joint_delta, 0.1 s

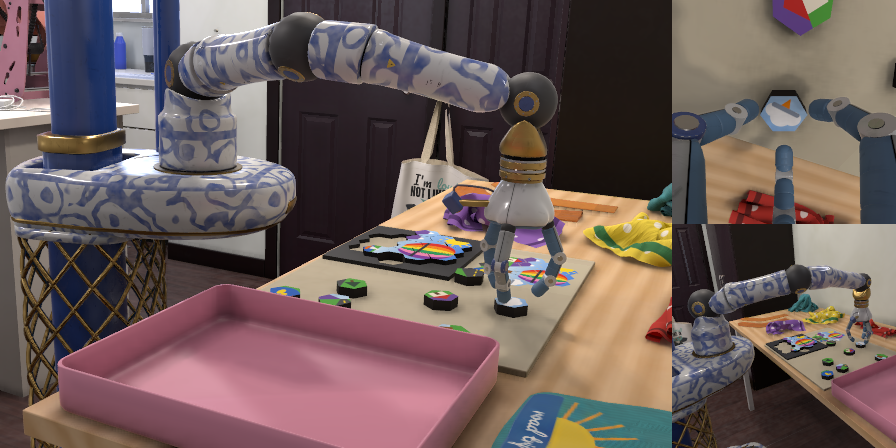R joints -132 -77 -120 50 -59 76 -74, 623 -287 47, 2 1 -100, 37 93 1, 50, tips 0 -34 146, 29 17 146, -28 17 146. Torso joints 536. Base. Camera 565 -1330 382, -18 95 -24, 98 19 3

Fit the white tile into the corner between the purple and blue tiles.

R501499499502499496502495t500504500i496498500m503498500 B500500500
